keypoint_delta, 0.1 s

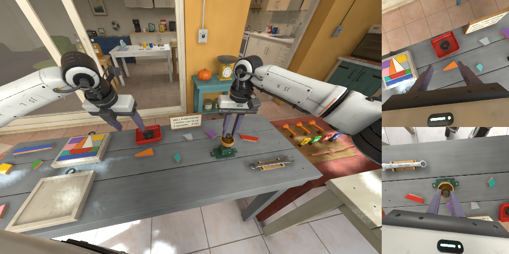R 159 375 378, 0 100 0, -100 0 4, 27. L -236 337 373, 0 94 34, 100 1 -1, 80. Base. Head 13 42. Camera 505, 0 67 75, 100 0 0

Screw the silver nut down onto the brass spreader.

R500500500500500501499500498 B500500500
